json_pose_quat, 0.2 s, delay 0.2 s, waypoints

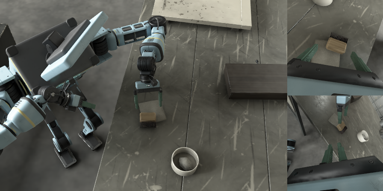R 379 11 174, 35 68 -65, 77 18 61, 17. L 492 260 80, 51 -33 -79, -50 -87 4, 106. Camera 1145 -325 1347, -45 38 -80, 63 77 1
{"right": {"position": [0.379, 0.011, 0.174], "rotation": [0.035, -0.482, -0.768, -0.420], "gripper": 0.017}, "left": {"position": [0.492, 0.260, 0.080], "rotation": [0.101, 0.917, -0.238, 0.304], "gripper": 0.106}}

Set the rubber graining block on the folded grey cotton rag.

{"right": {"rotation": [0.033, -0.479, -0.770, -0.421]}, "left": {"position": [0.491, 0.258, 0.077], "rotation": [0.105, 0.897, -0.284, 0.323]}}
